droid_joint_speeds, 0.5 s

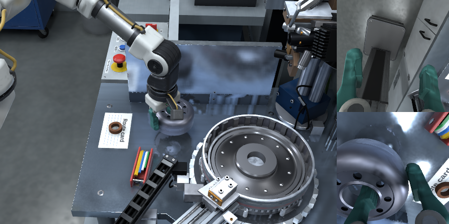R joints 6 91 -60 108 -80 -62 24, 237 -496 67, 0 0 -100, -64 77 0, 33. L joints -26 24 3 111 -2 45 29, 403 -7 274, 0 0 -100, 0 -100 0, 72. Torso joints 883. Camera -452 -528 785, 71 2 -71, 3 -100 1

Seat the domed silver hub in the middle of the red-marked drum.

[0.05, -0.07, -0.19, 0.05, -0.12, -0.16, -0.05, 0.72, 0.00, 0.00, 0.00, 0.00, 0.00, 0.00, 0.00, 0.00, 0.001]
